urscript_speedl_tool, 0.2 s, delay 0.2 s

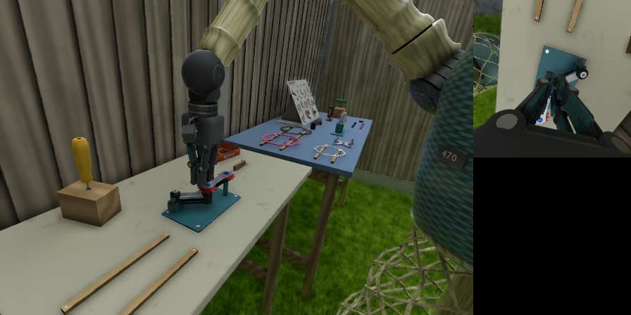R -65 259 512, 0 100 0, -85 0 52, 7. Camera 369, 2 38 93, 100 -6 0

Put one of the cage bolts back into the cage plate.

speedl(in_tool([0.001, 0.000, 0.013, 0.00, 0.00, 0.00]), a=5)
rq_move(254)
